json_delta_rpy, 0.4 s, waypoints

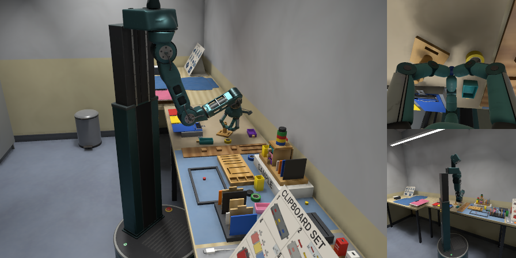R 247 353 860, -20 -2 -98, 14 -99 -1, 7, tips 0 -12 137, 11 6 137, -10 6 136. Base. Camera 1026 -1090 1569, -53 75 -40, 81 58 1

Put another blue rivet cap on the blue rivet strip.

{"arm": {"position": {"x": -38.3, "y": -50.5, "z": 13.8}, "rotation": {"roll": -0.4, "pitch": 0.3, "yaw": 3.7}, "grip": 0.00, "thumb": {"thumb_x": 0.0, "thumb_y": 6.9, "thumb_z": -4.8}, "index": {"index_x": -8.0, "index_y": -5.0, "index_z": -6.0}, "middle": {"middle_x": 7.0, "middle_y": -4.0, "middle_z": -5.0}}, "base": {"forward": 0.1, "left": 0.0, "turn_left": 0.0}}
